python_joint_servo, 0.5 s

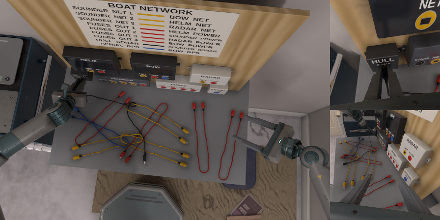R joints 76 79 -87 99 -45 47 -66, 574 -383 263, 36 72 -59, 89 -45 0, 78. L joints 53 47 -71 98 -155 58 63, 733 306 94, 72 1 -70, 2 -100 0, 15. Torso joints 828. Base. Camera 395 -110 1271, 21 2 -98, 11 -99 0
right.servo_j([1.318, 1.376, -1.512, 1.726, -0.793, 0.824, -1.159])
right.gripper.move(0.078)
left.servo_j([0.920, 0.824, -1.248, 1.716, -2.702, 1.011, 1.100])
left.gripper.move(0.015)
torso.move(0.828)
base.move(0.000, 0.000, 0.000)

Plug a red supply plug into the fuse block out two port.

right.servo_j([1.319, 1.386, -1.511, 1.739, -0.793, 0.821, -1.158])
left.servo_j([0.899, 0.841, -1.240, 1.753, -2.736, 1.015, 1.123])
left.gripper.move(0.000)
base.move(0.001, 0.000, -0.001)
